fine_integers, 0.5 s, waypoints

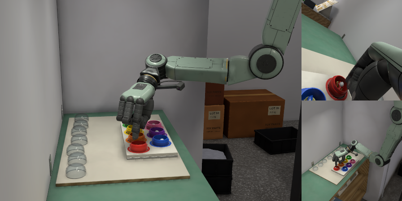R 569 -73 69, 29 29 -91, 64 65 41, 0, tips 28 52 97, 23 58 149, 8 53 90, -13 48 80. Base. Camera 907 919 464, -35 -90 -27, -93 36 1
56884,-7264,6906,11140,27075,5786,0,2802,5244,9688,2314,5764,14860,774,5263,8977,-1340,4797,8020,0,0,0

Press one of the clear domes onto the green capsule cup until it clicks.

56987,-6446,5506,11141,27073,5785,0,2727,5337,9592,2343,5793,14901,754,5200,9005,-1343,4798,8010,52,1,-1
